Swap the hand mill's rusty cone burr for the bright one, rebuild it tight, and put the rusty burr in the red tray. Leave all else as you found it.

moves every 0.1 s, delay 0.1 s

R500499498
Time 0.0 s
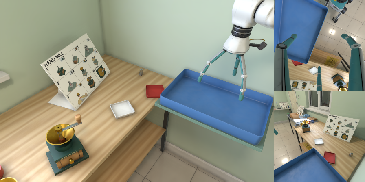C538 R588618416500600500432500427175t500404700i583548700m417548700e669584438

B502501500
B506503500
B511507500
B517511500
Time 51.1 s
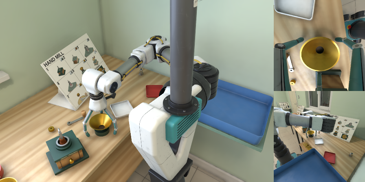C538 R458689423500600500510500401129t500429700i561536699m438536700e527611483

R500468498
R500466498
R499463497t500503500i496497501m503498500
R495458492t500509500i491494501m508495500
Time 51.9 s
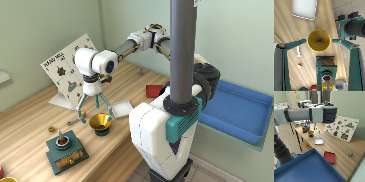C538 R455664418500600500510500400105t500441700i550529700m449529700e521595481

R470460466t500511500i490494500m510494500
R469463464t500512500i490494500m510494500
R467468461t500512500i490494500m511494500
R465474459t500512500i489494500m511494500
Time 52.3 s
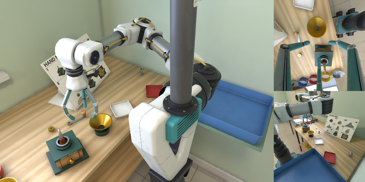C538 R442648405500600500510500400071t500458700i536521700m463521700e502584470

R464480458t500513500i489494500m511494500
R465484459t500503499i497498499m503499499e464488465
R470492464t500508498i491494498m509495498e471492470
R479502475t500503500i497498500m503498500
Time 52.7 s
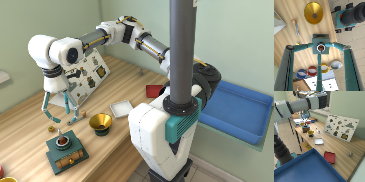C538 R431641392501600500510500400047t500471700i526515700m474515699e490581460

R489509487t500505499i495497499m505497499
R496508495t500499501i501501501m499501501
Rm500500501
Rt500499501
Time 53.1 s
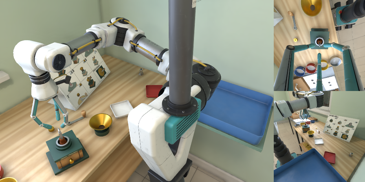C538 R425643386501600500510500400038t500475699i522512699m478513698e485581454

hold
hold
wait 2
R500507499
R500515499
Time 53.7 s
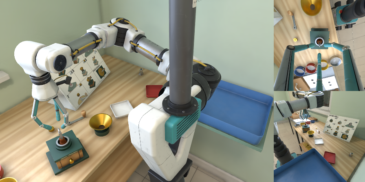C538 R425643386500600500510500400040t500474700i523513700m477513700e485581455

R500526498
R500533498
R500537498
R500537499
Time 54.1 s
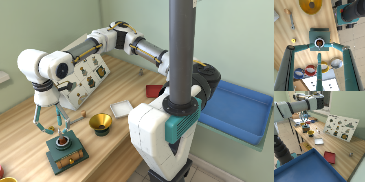C538 R425652386500600500510500400040t500474700i523513700m477513700e484586455

R501529499
R501521498t500503500i497499500m503498500
R500511498t500509500i492496500m508495500
R500506499t500502499i498499499m502499499
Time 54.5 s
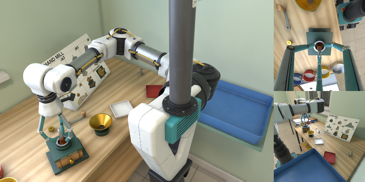C538 R426664386500600500510500400036t500476700i521513700m479512700e484593456

Rt500506498i492495497m508495497
R500500499t500503500i498499500m502499500
Rt500503501i498499501m502499501e501497501
Rt500502501i499499501m501499501
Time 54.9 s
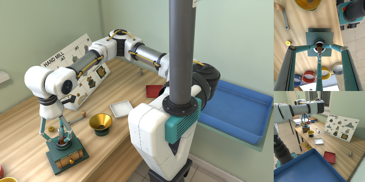C538 R425665386500600500510500400021t500482698i515509698m486508698e484593456

Rt500501500i500499500m501500500
Rt500507498i491495497m509495497
Rt500513496i484491494m516491494
Rt500516494i480489492m520488492
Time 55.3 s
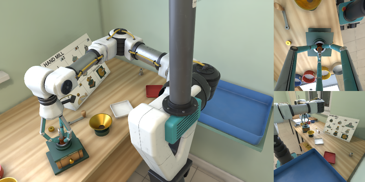C538 R425665386500600500510500400019t500485699i514508699m487508699e484592456

Rt500514495i481489492m519489492
hold
Ri481489492
R500495499
